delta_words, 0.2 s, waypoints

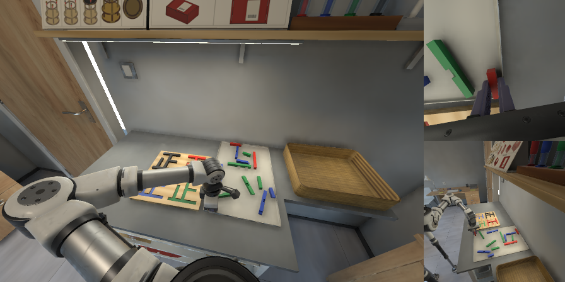R 0 571 294, -1 100 1, -8 0 -100, 13. Base. Head 3 38. Camera 600, 0 62 79, 100 0 0

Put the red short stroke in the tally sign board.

R left 2 up 19 away 5 tipaway 0 close 13 B501500500
